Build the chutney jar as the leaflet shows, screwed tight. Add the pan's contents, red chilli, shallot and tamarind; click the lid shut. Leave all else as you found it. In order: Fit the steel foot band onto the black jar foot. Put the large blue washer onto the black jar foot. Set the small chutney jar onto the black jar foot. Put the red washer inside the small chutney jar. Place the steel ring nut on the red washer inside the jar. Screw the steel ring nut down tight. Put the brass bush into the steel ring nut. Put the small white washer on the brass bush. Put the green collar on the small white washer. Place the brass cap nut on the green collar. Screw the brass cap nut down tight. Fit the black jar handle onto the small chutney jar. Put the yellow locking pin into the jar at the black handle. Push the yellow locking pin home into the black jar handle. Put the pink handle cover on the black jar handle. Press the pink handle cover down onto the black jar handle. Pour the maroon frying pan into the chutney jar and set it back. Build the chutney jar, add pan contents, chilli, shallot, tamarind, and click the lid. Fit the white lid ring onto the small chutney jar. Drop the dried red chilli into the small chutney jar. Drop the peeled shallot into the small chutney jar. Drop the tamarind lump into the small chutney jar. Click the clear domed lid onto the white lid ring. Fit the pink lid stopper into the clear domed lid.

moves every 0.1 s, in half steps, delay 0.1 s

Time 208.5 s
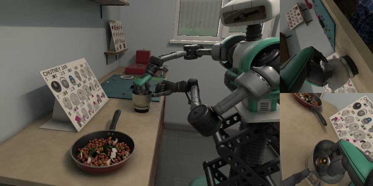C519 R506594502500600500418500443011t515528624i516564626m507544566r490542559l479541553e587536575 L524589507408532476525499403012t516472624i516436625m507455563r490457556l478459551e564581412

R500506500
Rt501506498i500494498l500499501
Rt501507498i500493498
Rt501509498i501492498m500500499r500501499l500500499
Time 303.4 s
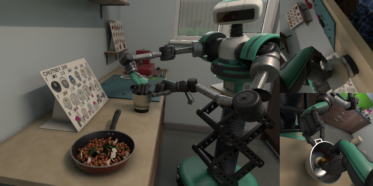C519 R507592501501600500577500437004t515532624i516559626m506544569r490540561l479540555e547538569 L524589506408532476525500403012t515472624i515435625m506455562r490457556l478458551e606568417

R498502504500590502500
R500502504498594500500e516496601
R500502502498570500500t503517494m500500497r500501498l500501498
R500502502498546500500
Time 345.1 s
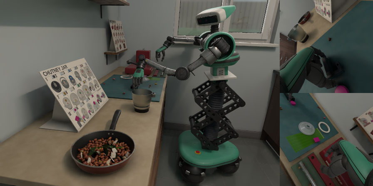C519 R551572713500600500404500473016t515525624i516569625m506543574r490540566l478539560e652527755 L497605592500600500525500597053t515499625i515407626m507456574r490460566l479461559e579575582

Lt500496500i500503500
Lt500496500
Lt500501500i500498500
Lt501493500i501506500m500500499r500500499l500500499
Lt501485500i501516500m500500497r500500497l500500498
Lt501478498i501522499l501500497
Lm500500497r500500497
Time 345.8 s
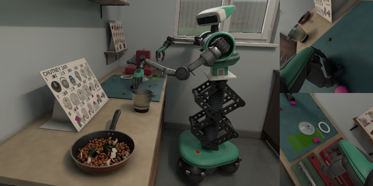C519 R551572713500600500404500473016t515525624i516569625m506543574r490540566l478539560e652527755 L497605592500600500525500597046t515494625i515411626m507456573r490460565l479461558e579575582

Lt501477498i501522499m500500497r500500497l501499497
Lm500500497r500500497
Lm500500497r500500497l500500498
L502496500m500500497r500500497l500500498
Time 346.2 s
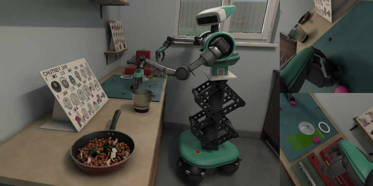C519 R551572713500600500404500473016t515525624i516569625m506543574r490540566l478539560e652527755 L497605592500600500525500597045t515493624i515411626m507456569r490460561l479460555e579575582

L502480498
L501464492502500498500m500500497r500499497l500499498
L502448478513498487500e494486527
L507438463526498476500m500500497e494474569
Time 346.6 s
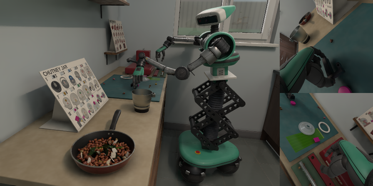C519 R551572713500600500404500473016t515525624i516569625m506543574r490540566l478539560e652527755 L498600591501600501525498597045t515493624i515411626m507456565r491459558l479460552e579574582

L512436455533498467500m500499498r499499499l500499499e487450589
L516436449537496467500e473420582
L519438442540492469500e465400561
L525440434542488471500r500498499l500499500e461386535
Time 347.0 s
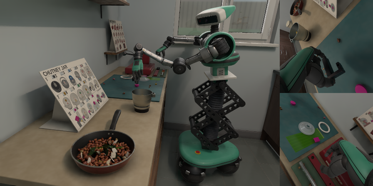C519 R551572713500600500404500473016t515525624i516569625m506543574r490540566l478539560e651527755 L501587581522593528518468593045t515493624i515411626m507455563r490458556l478459551e575564597

L532448423542486474500e458388507
L539458413544482478500e460394481
L546472402547476484500e465408459
L552488395547474490500e469424440
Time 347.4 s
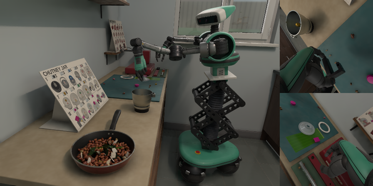C519 R551573713500600500404500473016t515525624i516569625m506543574r490540566l478539560e651527755 L508576566530574560499437578045t515493624i515411626m507455563r490457556l478458551e567541599

L557498389544472496500e476438428
L559502387542468503500e481440415
L561504387541468509500e488432405
L563506388539468515500e497428394
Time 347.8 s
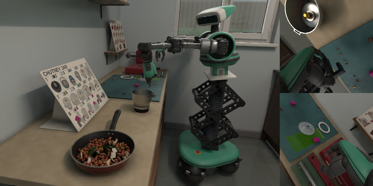C519 R551572713500600500404500473016t515525624i516569625m506543574r490540566l478539560e652526755 L520575544514549586484415550045t515493624i515411626m507455563r490457556l478458551e561527584

L563506388536470519500e510430379
L563506388534472523500e527436361
L561506391532476525500e546448348
L557510393531478530500e560474349
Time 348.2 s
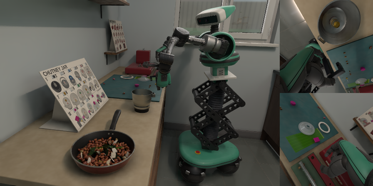C519 R551573713500600500404500473016t515525624i516569625m506543574r490540566l478539560e652527756 L532575521488523597490403522045t515493624i515411626m507455563r490457556l478458551e563512558

L527524416526482528500e556514379
L484546453522488522500e537556415
L465550485513494515500e520558450
L478548498
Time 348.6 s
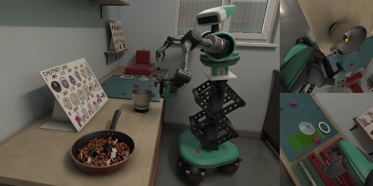C519 R552572713500600500404500473016t515525624i516569625m506543574r490540566l478539560e652527755 L534581507476501597508400503045t515493624i515411626m507455563r490457556l478458551e574514532

L494534500t500478498i502522499
L500516500500498500500
hold
hold
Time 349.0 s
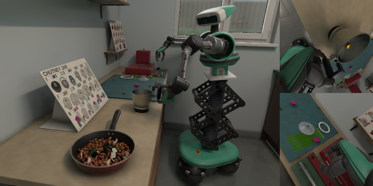C519 R551572713500600500404500473016t515525624i516569625m506543574r490540566l478539560e651527756 L532587506475500597509400502045t514493624i515411626m507455563r490457556l478458551e576521528

hold
hold
hold
L500498502
hold
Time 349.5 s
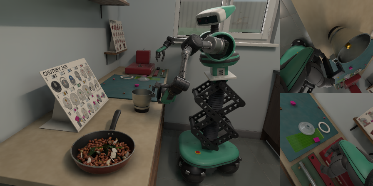C519 R551572713500600500404500473016t515525624i516569625m506543574r490540566l478539560e652527756 L532587506474500597509400502045t514493624i515411626m507455563r490457556l478458551e576521528

hold
L500500500498500500500
L500502500494500504500
L502502498489502507500
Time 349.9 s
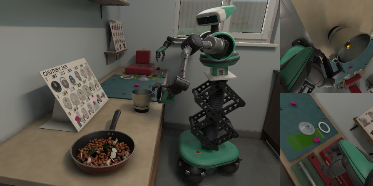C519 R551572713500600500404500473016t515525624i516569625m506543574r490540566l478539560e652527756 L532587507474501597510401503045t514493624i515411626m507455563r490457556l478458551e576521529

L502502496483502511500t502478498
L500504498481504514500
L500506498481504514500
L500506498485502511500
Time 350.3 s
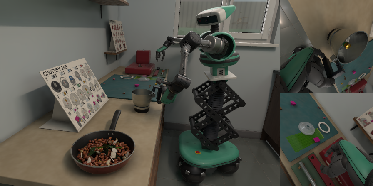C519 R551572713500600500404500473016t515525624i516569625m506543574r490540566l478539560e652527755 L532589506476510597518403515045t514493624i515411626m507455563r490457556l478458551e574518532

L500508498489500511500
L498508498493500509500
hold
L500502500498500502500
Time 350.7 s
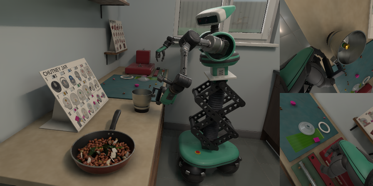C519 R551572713500600500404500473016t515525624i516569625m506543574r490540566l478539560e651527756 L532590506475516596525406522045t514493624i515411626m507455563r490457556l478458551e573516533

hold
Lt503478498
hold
L500500500
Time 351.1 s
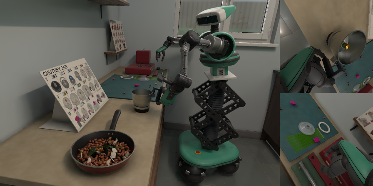C519 R551572713500600500404500473016t515525624i516569625m506543574r490540566l478539560e652527756 L532591506475516596525406522045t515493624i515411626m507455563r490457556l478458551e573516534

L500502500
L500504500
L500504500
L502502502
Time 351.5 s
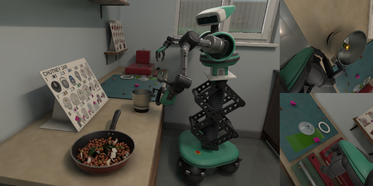C519 R551572713500600500404500473016t515525624i516569625m506543574r490540566l478539560e652527756 L532591506475516596525406522045t516493624i515411626m507455563r490457556l478458551e573516534

L502502504
L502500504502500496500
L502500504505500492500
L502500504509500485500
